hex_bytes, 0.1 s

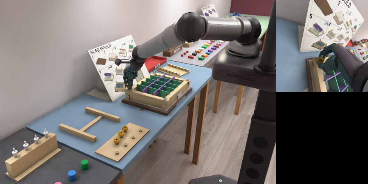R -44 577 1272, 0 100 0, -37 0 93, 17, tips 13 30 124, 24 63 125, 5 62 125, -10 43 56, -22 42 51. Base. Camera 1524, 0 44 90, 100 -1 0

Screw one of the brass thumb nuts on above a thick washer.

8008008007FD8029EEFA28047ED80C80080080080B80C809800800800800800800800800800
